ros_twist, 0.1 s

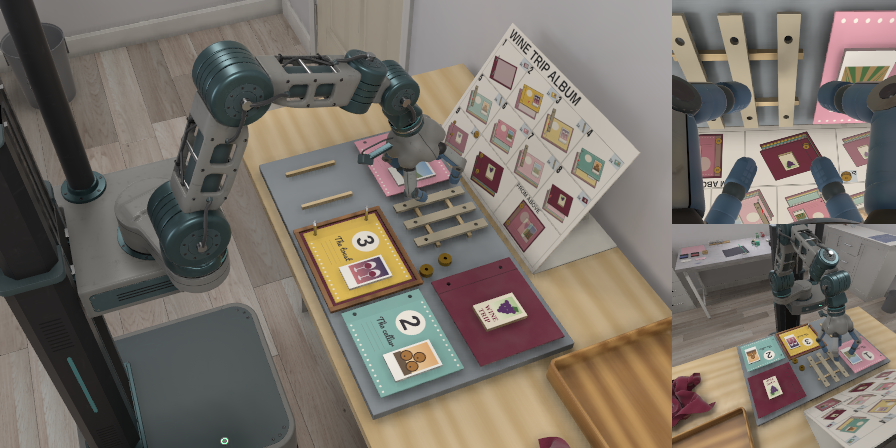R 580 -104 115, 37 5 -93, 64 71 29, 77, tips 0 -48 157, 49 0 157, 0 48 158, -48 0 157. Base. Camera 59 -1006 1111, 23 63 -74, 94 -35 0

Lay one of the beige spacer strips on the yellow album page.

twist: {linear: {x: 0.026, y: 0.018, z: -0.055}, angular: {x: -0.09, y: 0.91, z: 0.00}}
gripper: {position: 0.077}
thumb: {thumb_x: 0.000, thumb_y: 0.000, thumb_z: 0.000}
index: {index_x: 0.000, index_y: 0.000, index_z: 0.000}
middle: {middle_x: 0.000, middle_y: 0.000, middle_z: 0.000}
ring: {ring_x: 0.000, ring_y: 0.000, ring_z: 0.000}
cmd_vel: {linear: {x: 0.000, y: 0.000}, angular: {z: 0.00}}
